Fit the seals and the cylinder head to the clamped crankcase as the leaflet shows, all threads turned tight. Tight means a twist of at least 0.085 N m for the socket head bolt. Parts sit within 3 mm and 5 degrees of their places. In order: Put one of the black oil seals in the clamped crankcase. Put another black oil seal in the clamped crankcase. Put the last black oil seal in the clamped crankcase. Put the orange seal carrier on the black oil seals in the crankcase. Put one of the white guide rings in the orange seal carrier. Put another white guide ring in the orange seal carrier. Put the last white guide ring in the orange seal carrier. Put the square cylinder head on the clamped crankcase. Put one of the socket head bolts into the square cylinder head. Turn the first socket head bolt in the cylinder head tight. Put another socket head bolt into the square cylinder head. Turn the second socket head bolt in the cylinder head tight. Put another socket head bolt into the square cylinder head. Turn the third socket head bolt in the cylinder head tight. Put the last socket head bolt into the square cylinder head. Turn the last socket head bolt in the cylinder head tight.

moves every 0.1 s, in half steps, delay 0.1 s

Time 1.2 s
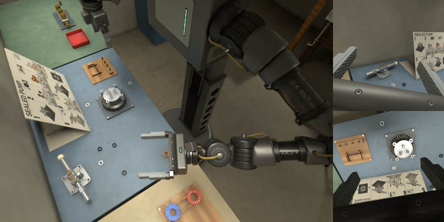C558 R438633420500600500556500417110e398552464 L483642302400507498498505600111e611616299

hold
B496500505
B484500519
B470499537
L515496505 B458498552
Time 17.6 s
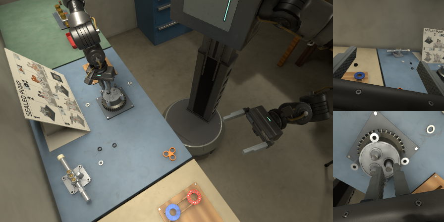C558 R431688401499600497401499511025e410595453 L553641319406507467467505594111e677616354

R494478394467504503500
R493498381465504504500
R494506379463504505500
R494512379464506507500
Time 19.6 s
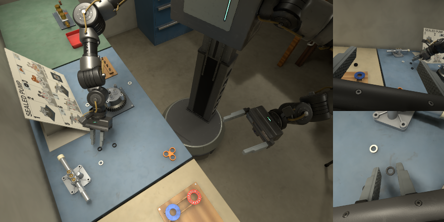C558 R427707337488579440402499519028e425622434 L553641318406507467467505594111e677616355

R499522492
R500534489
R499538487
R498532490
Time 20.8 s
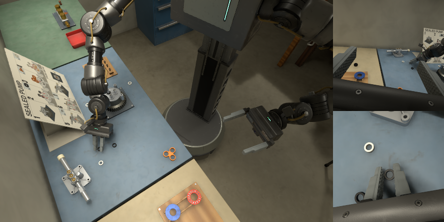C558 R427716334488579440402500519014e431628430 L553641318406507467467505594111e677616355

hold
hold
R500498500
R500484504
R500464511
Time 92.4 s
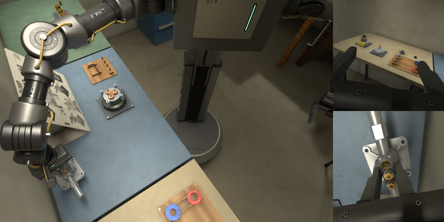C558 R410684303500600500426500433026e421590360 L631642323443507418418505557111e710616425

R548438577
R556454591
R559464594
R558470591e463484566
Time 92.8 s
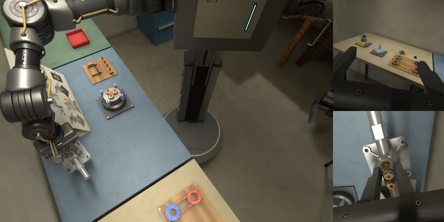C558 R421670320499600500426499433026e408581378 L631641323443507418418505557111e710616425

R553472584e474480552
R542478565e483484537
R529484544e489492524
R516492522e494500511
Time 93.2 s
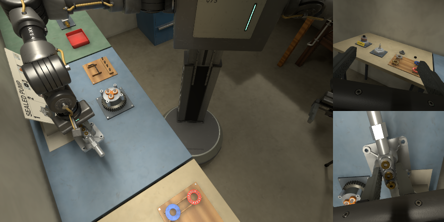C558 R430665335500600499426499433026e403578386 L631641323443507418418505557111e710616425

R505496507e496500506
Re500498500
hold
hold
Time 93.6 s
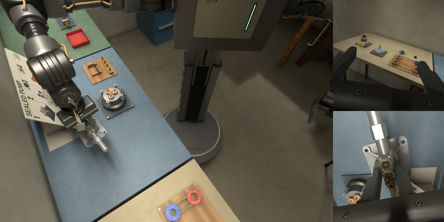C558 R431665336500600500426500433026e403578387 L631641323443507418418505557111e710616425

B500500498
B500500492
B500500482
B500500472
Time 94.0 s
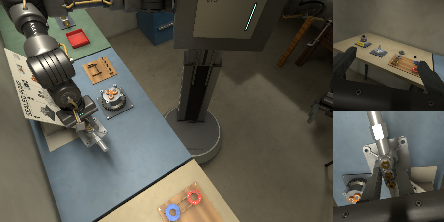C558 R430665338500600500425500434026e402578390 L630642322442507419419505558111e710616421

R497498503 B500500463
L498498501 B500500455
L498498501 B500500448
L498500501 B500500441
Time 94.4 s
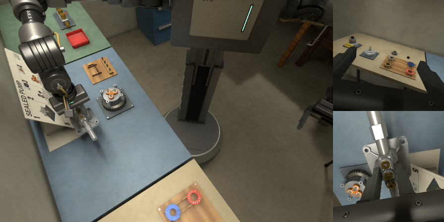C558 R418665354500600500417500444026e396579411 L614641313433507426427505568111e705616401

R501496502 B500500435
B500500430
R499496503 B500500426
B500500422
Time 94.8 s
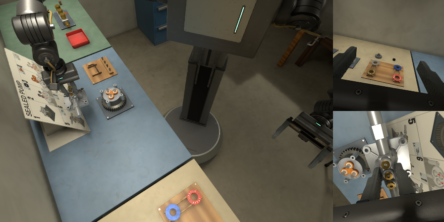C558 R403665384500600500408500462026e393579446 L587642304419507442442505581111e693616369

B500500422
B500500421
L500500500 B500500420
B500500421
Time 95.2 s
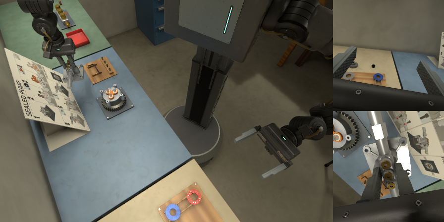C558 R393665422500600500401500485026e399579484 L552641300407507463463505593111e671617338

B500500424
L503498501 B500500428
B500500433
B500500438
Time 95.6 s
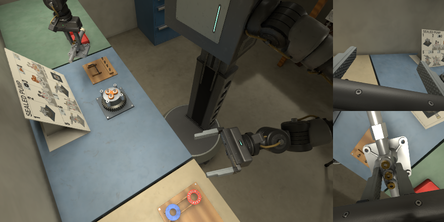C558 R392665460500600500400500508026e412579518 L519641304401507485486505599111e645617314

L504500498 B500500444
B500500452
R501496497 B500500459
L504500498 B500500468
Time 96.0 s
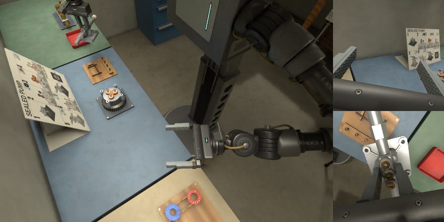C558 R398665486500600500403500525026e426579539 L497641312400507502502505600111e624616302

B500500477
R501494497 B500500486
R502494495 L504500498
hold
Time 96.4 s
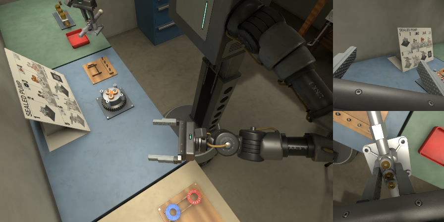C558 R401665495500600500405500531026e430578545 L489641315401507508508505600111e617616298

R501496497
hold
L502500499
hold
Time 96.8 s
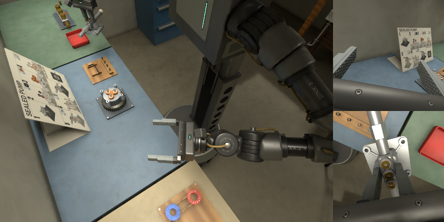C558 R401665495500600500405500531026e430578544 L490641315401507508508505600111e618616299

hold
R502494499
R503480497500498500500e501486497
R504464490500494500500e501470493
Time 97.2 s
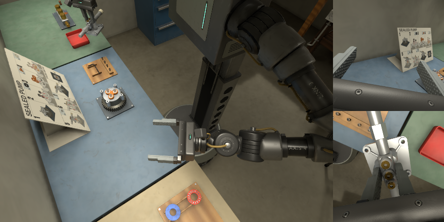C558 R401664495500600500405500530026e430578544 L490641315401507508508505600111e618616299

R513452464500488500500e493462479
R525450435500480500500e483462459
R532462411500476500500e475450437
R538478399500474500500e471452421
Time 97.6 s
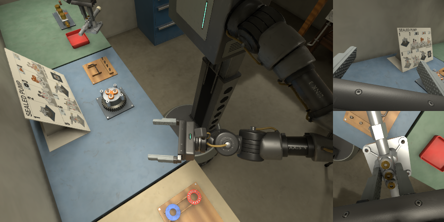C558 R405656483500600500402500518026e427569536 L490641315401507508508505600111e618616299

R540488394500472500500e469464416
R542494393500472500500e467478407
R540500394500474500500e469484402
R540502394500474500500e474486398
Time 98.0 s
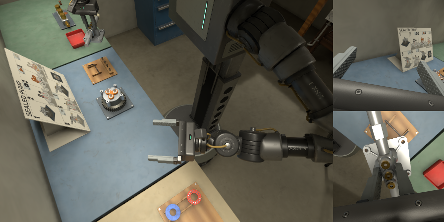C558 R412655464500600500400500501026e422564523 L490641315401507508508505600111e618616299

R541502391500474500500e479490394
R541502391500474500500e485492391
R540502390497474499500e493494390
R540504394498474501500e498496392
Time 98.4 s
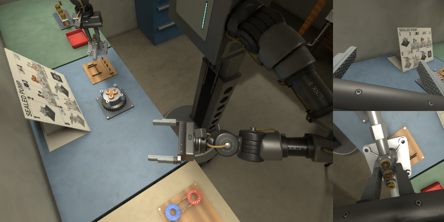C558 R420656442500600501402500483026e417563501 L490641315401507508508505600111e618616299

R539504397500474500500e503500390
R539506397500474500500e510502389
R538512399500474500500e514508394
R536518405498476501500e519512401
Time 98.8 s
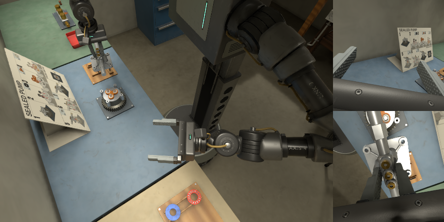C558 R428658420500600501406500465026e418563478 L490642315401507508508505600111e618616299

R532532412498478501500e518522410
R527544426500480500500e514542420
R519556447500482500500
R513564464500486500500
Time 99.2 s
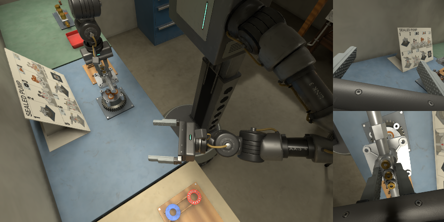C558 R434667402500600501414500449026e422571455 L490642315401507508508505600111e618616299

R508556483498492501500
R503538497
R501518502
hold
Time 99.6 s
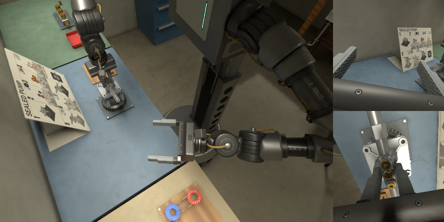C558 R435677400500600500416500446026e422578452 L490642315401507508508505600111e618616299

R500496500500500500500
hold
hold
hold
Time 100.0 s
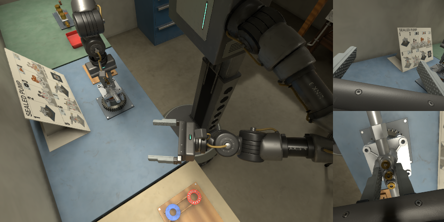C558 R435677400500600500416500446026e422578452 L490642315401507508508505600111e618616299

hold
R500496504
hold
hold
R500496500
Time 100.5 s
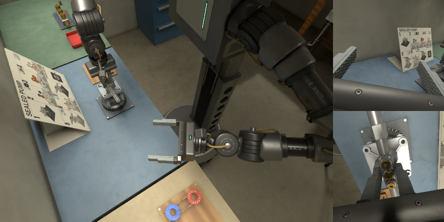C558 R435677400500600500416500446026e422578452 L490642315401507508508505600111e618616299

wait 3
R503498501
R502500499500498500500
R502504499
R502508499
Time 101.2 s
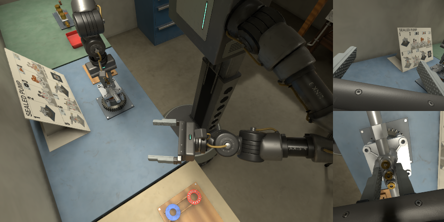C558 R435678400500600500416500445026e422578452 L490641315401507508508505600111e618616299

R503510501
R501508502
R501508502
R501508502
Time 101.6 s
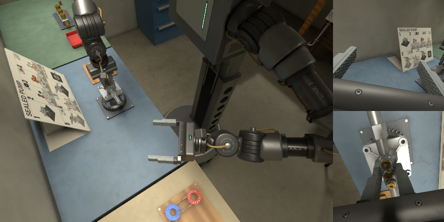C558 R435680400500600500416500445026e422580451 L490642315401507508508505600111e618616299

R500510500
R500508500
R500508500
R500508500
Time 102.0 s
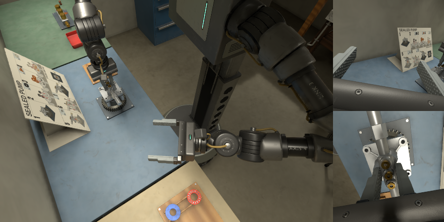C558 R435683400500600500416500445026e422582451 L490642315401507508508505600111e618616299

R500508500
R500504500
hold
hold
R500496500
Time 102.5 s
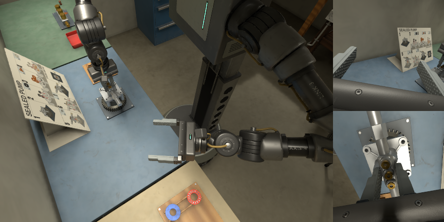C558 R435684400500600500416500445026e422583451 L490641315401507508508505600111e618616299

hold
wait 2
R500500500500500500514
hold
hold
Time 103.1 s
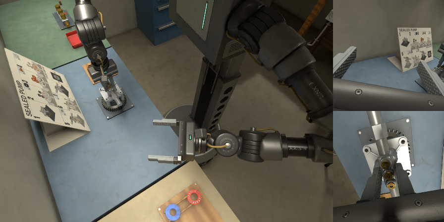C558 R435684400500600500416500446026e422583451 L490641315401507508508505600111e618616299

hold
hold
hold
R501496502
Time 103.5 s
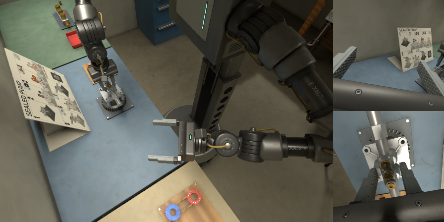C558 R435684400500600500416500445040e422583451 L490642315401507508508505600111e618616299

R501484502
R501468502
R500450504
R496440517500498500482
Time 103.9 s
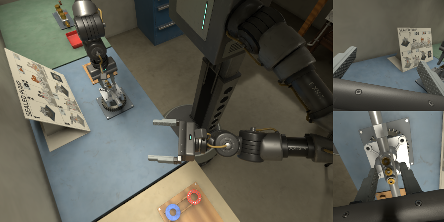C558 R435678400500600500416500445040e422579452 L490642315401507508508505600111e618616299

R487442551500496500500
R479456585500494500500
R472480608500492500500
R468502615500490500500
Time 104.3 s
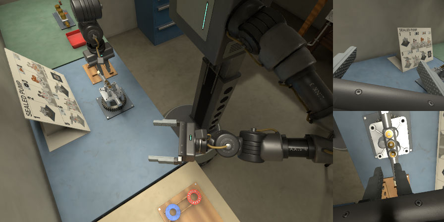C558 R432669415500600500418500442022e418572467 L490642315401507508508505600111e618616299

R468516615502492499500e480502606
R472524614502492499500e484510607
R474530609500492500500e491514606
R475542600500492500500
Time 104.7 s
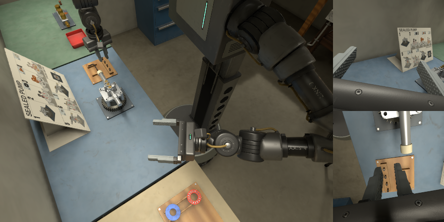C558 R426673438500600500422500437022e414573490 L490641315401507508508505600111e618615299

R479562583502494499500
R484578561502496499500
R490586537500496500500e495572530
R494586522e497580523
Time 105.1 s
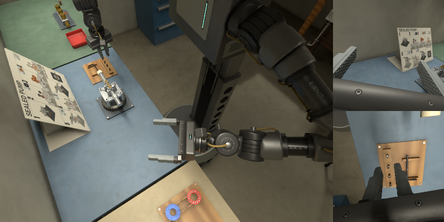C558 R422688451500600500425500434022e413585501 L490641315401507508508505600111e618615299

R497584512
R499576509
R500562504
R500542500
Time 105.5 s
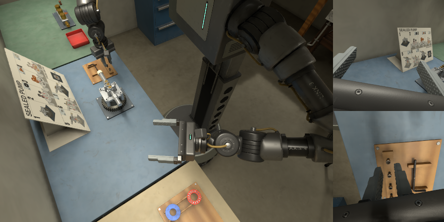C558 R422703453500600500425500434022e413595502 L490641315401507508508505600111e618615299

R499520498
R500506500
hold
hold
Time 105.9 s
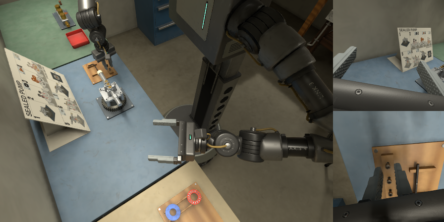C558 R422707453500600500425500434022e413600501 L490641315401507508508505600111e618616299

R502506499
R502514499
R502518499
R502516499
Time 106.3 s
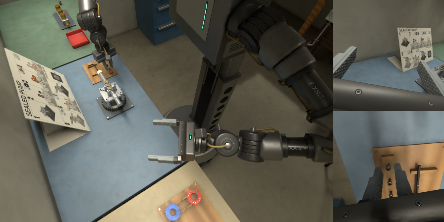C558 R422709453500600500425500434022e413601501 L490641315401507508508505600111e618616299

hold
hold
hold
R500500500500498500478
hold
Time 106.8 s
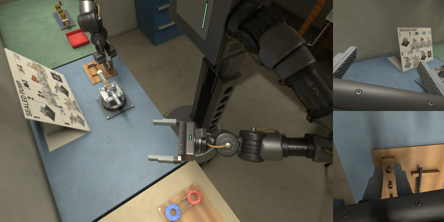C558 R422710453500600500425500434022e414602500 L490641315401507508508505600111e618616299

hold
hold
hold
hold
R500492500
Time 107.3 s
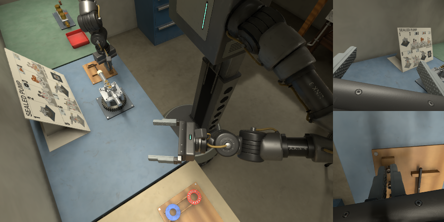C558 R422710453500600500425500433009e414602500 L490641315401507508508505600111e618616299

R500478500
R502458495
R507438486500498500500
R512420473500492500500
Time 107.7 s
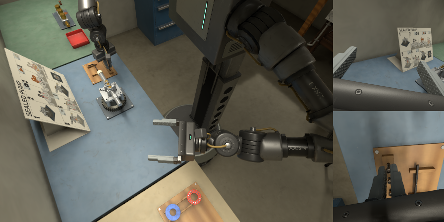C558 R423702452500600500426500433009e413597501 L490641315401507508508505600111e618616299

R519408462502488499500e497432467
R524408449502480499500e498430453
R529414436500474500500e501436441
R533432430500468500500e505450429
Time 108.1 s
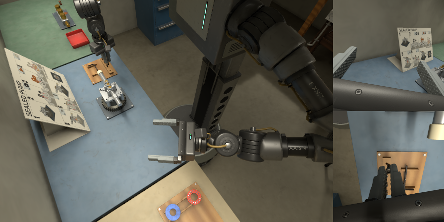C558 R427684442500600500435500424009e413584492 L490641315401507508508505600111e618616299

R533456430502464499500
R533474430500460500500
R531482428499460498500
R533486430499460498500
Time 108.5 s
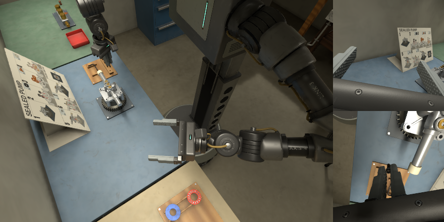C558 R434677427500600500458500409009e414578477 L490641315401507508508505600111e618616299

R533488430500462500500
R533488430498462501500
R531490430498462501500
R531496430500460500500
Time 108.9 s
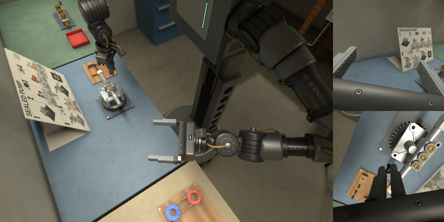C558 R441674413500600500484500401009e418577462 L490641315401507508508505600111e618616299

R530502433500462500500e530494427
R528518438500462500500
R525536446498466501500
R519548462498474501500
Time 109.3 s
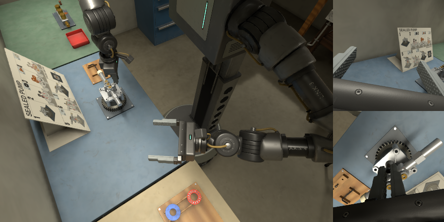C558 R447678400500600500511500401009e424578448 L490642315401507508508505600111e618616299

R508544483500486500500
R501532497499494498500
R498514501
hold
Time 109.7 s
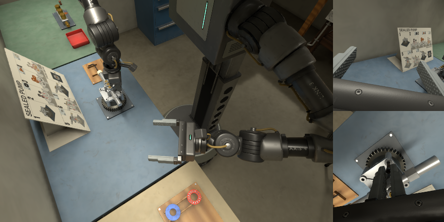C558 R448685397500600500518500402009e425583444 L490641315401507508508505600111e618616299

hold
hold
hold
R501500502
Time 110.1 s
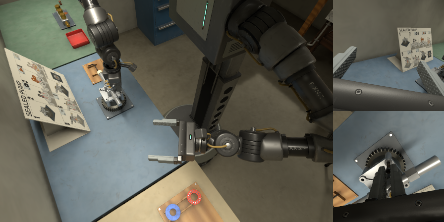C558 R448685397500600500518500402009e425583445 L490641315401507508508505600111e618616299

R501502502
R503502501
R502506499
R502510499
R500512500
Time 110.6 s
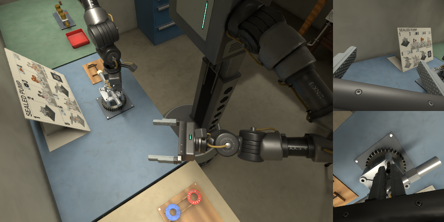C558 R448686397500600500518500402009e425584444 L490641315401507508508505600111e618616299

R501512502
R501512502
R500512500
R500512500
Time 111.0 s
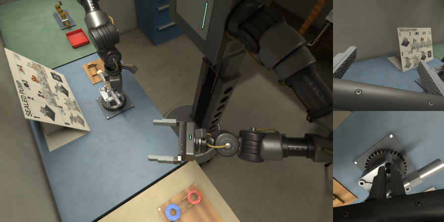C558 R448688398501600500518500402009e425586444 L490641315401507508508505600111e618616299

R500510500
R500510500
hold
hold
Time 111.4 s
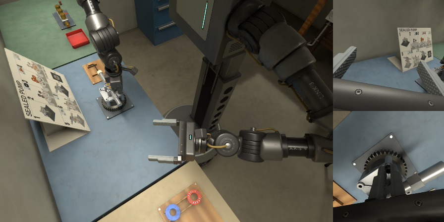C558 R448690397500600500518500402009e425588444 L490641315401507508508505600111e618616299

R500504500500548500500
R500504500500598500500
R500504500500622500500
R500504500500624500500
